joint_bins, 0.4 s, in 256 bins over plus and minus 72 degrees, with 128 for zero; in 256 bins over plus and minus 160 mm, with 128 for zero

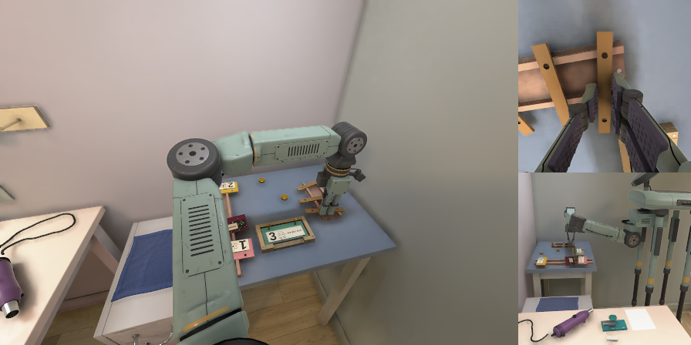R joints -11 106 88 100 74 89 10, 610 -328 34, 0 0 -100, -99 17 0, 15. Torso joints 555. Base. Camera 241 -20 499, 78 -18 -60, -23 -97 0

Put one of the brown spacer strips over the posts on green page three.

128 129 127 127 127 129 128 17 128 128 128 128
